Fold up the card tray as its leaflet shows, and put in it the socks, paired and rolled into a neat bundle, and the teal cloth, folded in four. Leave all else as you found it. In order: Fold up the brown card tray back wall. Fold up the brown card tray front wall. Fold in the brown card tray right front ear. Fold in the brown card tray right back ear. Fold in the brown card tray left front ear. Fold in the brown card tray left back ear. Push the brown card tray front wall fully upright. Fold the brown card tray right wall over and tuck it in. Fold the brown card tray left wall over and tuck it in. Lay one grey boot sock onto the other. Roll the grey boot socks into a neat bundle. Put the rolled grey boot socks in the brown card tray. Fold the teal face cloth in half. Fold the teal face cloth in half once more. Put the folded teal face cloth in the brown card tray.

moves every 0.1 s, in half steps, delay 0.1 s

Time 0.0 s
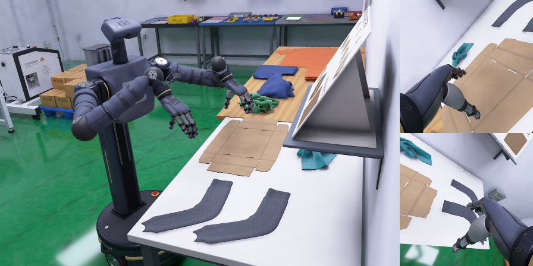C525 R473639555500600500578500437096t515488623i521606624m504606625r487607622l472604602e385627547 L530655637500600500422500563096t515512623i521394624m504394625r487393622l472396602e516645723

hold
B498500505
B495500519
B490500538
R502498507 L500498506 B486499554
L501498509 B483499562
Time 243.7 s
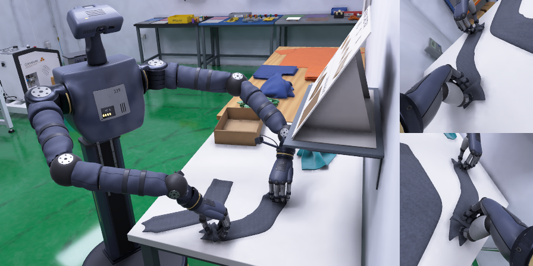C525 R497691475502600500599498516013t515528624i521556625m504556625r487555622l473563609e395626472 L552691513500600498543502590012t514468625i521441626m504441626r488441622l473438610e528613596

R503506499t500506500m500495500r500494500l500494500 L500506496t501494500i500507500m500506500r500505500l500506500
R504506500t500506500i500494499m500494500r500495500l500494500 L500506496t500494499i500507499m500506499r500505500l500506500
Rt500506500i500495499m500494500l500494500 L499506497t500493499i500508498m500506499r500505500l500506500
R502506501t500507500i500496499l500494500 L499506497t500492499m500506499r500505500l500506500
R502508501t500508499m500497499l500494500 L499506497t500497499r500505500
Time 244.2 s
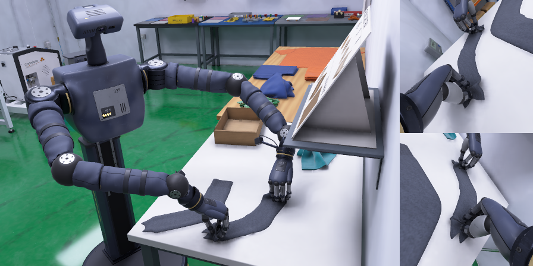C525 R498691475503600500599497516000t515534625i521549625m504549626r487547622l472554610e396626472 L551691512500600498543502590001t515464625i521448626m504448626r488449622l472447610e528613596

R503508499t501508498i500497499m500497498 L500506496t501492498m500502499
R504508500t501513496i499494498m501496498 Lt501486496i499508497m500503498
Rt501516495i499492497m501495498 L499506497t502483495i499509497m500504498
L499506497
R502508501 Lm501504498
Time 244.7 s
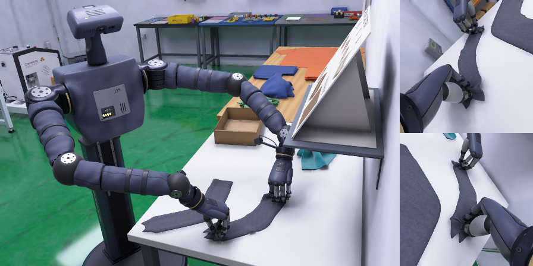C525 R499691475503600500599497516000t515536625i521549625m504548626r487547622l472549610e397627473 L551691512500600498543502590000t515464625i522449626m503450626r488453622l472451610e528613595

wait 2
Rm500496497
R501506498 L501504498
R503496497 L500494496
R508484496 L496482492
R511468498 L495466490
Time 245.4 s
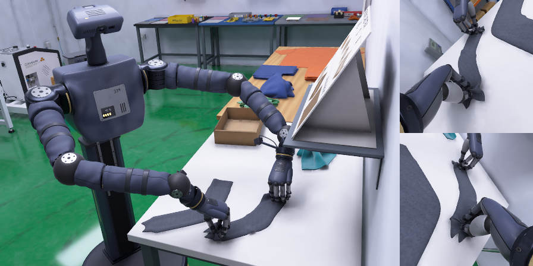C525 R499690475502600500599498516000t515536625i522549625m504548626r487547622l472549610e398626473 L551690511499600498543502590000t515464626i522450626m504450626r488453622l472451610e528611595

R510458502 L495454490
R507454505 L496450494
R504458508e501472492 L494456500
R497460514 L485458512
R487462523 L477460523
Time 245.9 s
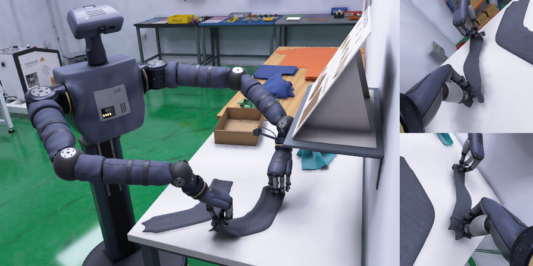C525 R501680476503600500599497516000t515536625i522549625m504548625r487547622l472549610e398621472 L549679509500600498542502591000t515464626i522450626m504450626r488453622l472451610e529606597

R476466530 L467468531
R472470530 L462476529
R468482524500498500500 L459488523501498503500
R466494517 L460496515499496502500
R465500513502496501500 L460500515500496500500
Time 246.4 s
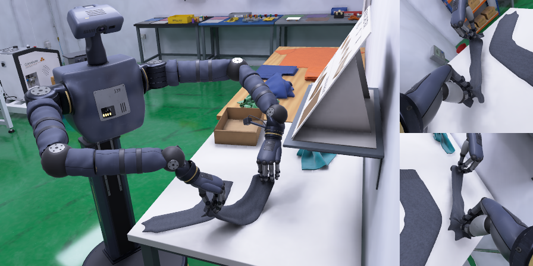C525 R496672483503600500599497516000t515536625i522549625m504548625r487547622l472549610e392616467 L541672516499600498542502591000t515464626i522450626m504450626r488453622l472451610e530600608

R464500512502494501500 L458500516500496500500
R461500513500494500500t501515495 L456500516500496500500
R460500511500494500500e467492486 L456500516500494500500
R457502508 L452502514e498484518
R456502505500496500500 L451502512499496502500
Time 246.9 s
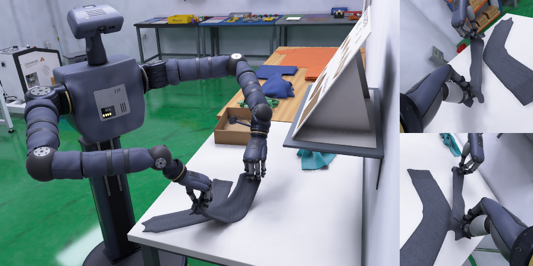C525 R486672486503600500598497521000t515536625i522549625m504548625r487547622l472549610e383616464 L530672520500600498538502593000t515464626i522450626m504450626r488453622l472451610e530597616

R454502504500494500500 L449502511499496502500
R450504503502494501500 L446502512502494501500
R447504500502494501500 L445504510
R448506498500494500500 L444504507500496500500
R455506496 L454504504500496500500
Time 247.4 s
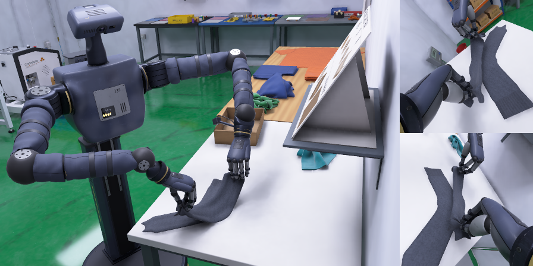C525 R473673487503600501597497525000t515536625i522549625m504548625r487547622l472549610e371616461 L516673524499600498534502594000t515464625i522450626m504450626r488453622l472451610e529594619

R467504496499498502500 L465502502
R484502498 L480502501
hold
R500500500
hold
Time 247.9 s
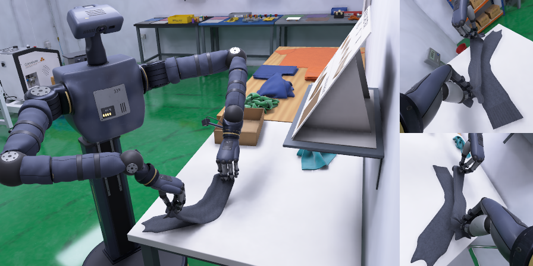C525 R465674486502600500596498527000t515536625i522549625m504548625r487547622l472549610e365616460 L508673524499600498532502595000t515464625i522450626m504450626r488453622l472451610e529592618

L500500500
hold
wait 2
R500506500 L499506502500498500500
R498512499 L499512502
R496520500 L499520502e501518503
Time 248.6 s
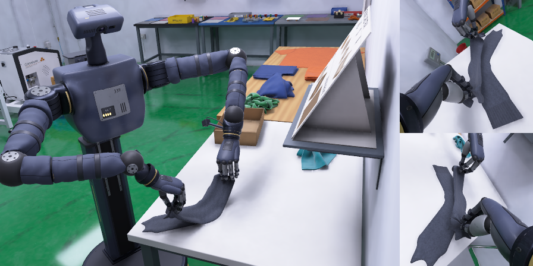C525 R465675486502600500596498527000t515536625i522549625m504548625r487547622l472549610e365616460 L508674524499600498531502595000t515464625i522450626m504450626r488453622l472451610e529592618

R496524500 L499524504
R495526502 L500526506
R493524502 L500524506
R490524505 L497522509e500514504
R487522506 L493522514e500516513
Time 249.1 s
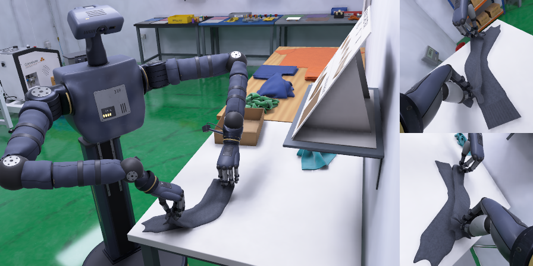C525 R464682487502600501596498527000t515536625i522549625m504548625r487547622l472549610e364620461 L508681526499600499531502595000t515464625i522450626m504450626r488453622l472451610e529597618

R486518510 L490520516e500514513
R484518513 L487518517e500512513
R484518513 L486518514e499512508
R486520514e493508502 L484518509e498522510
R491518514e497506503 L479520505499502502500e498548518
